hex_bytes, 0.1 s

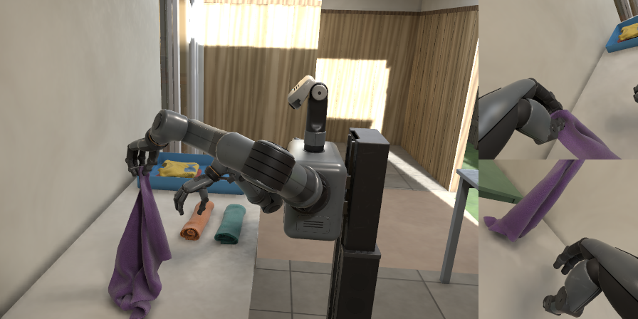R -153 618 1344, -16 99 -5, -93 -17 -31, 50, tips 17 14 123, 27 80 125, 6 80 125, -16 80 121. L -271 415 1170, -15 98 14, 74 20 -64, 0, tips 17 -45 120, 25 -59 124, 6 -58 124, -13 -53 121. Base. Camera 1605, 1 30 95, 100 -3 0

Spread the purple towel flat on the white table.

8008008008008008007B5800800800800800800800800800800800800800800800800800800FFF800800800800800800800800800800800800800800800
